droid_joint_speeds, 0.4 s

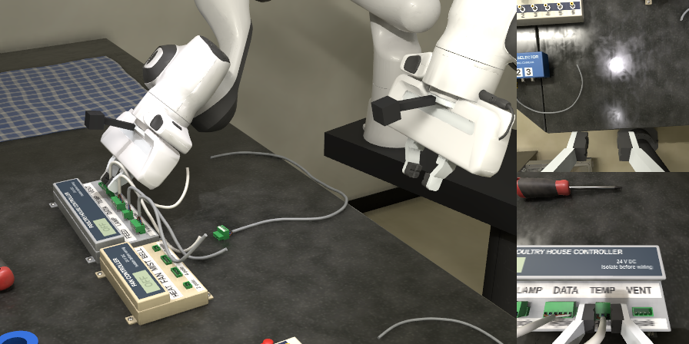R joints -26 58 44 80 -99 33 -101, 876 -280 51, 70 -14 -70, -20 -98 0, 14. L joints -59 54 87 111 -70 58 -143, 700 221 181, 36 -10 -93, -26 -97 0, 28. Camera 1434 773 598, -58 -70 -42, -76 65 -2

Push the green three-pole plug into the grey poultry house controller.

[0.02, 0.02, -0.03, -0.01, -0.03, -0.01, 0.04, 1.00, 0.00, 0.00, 0.00, 0.00, 0.00, 0.00, 0.00, 0.65]
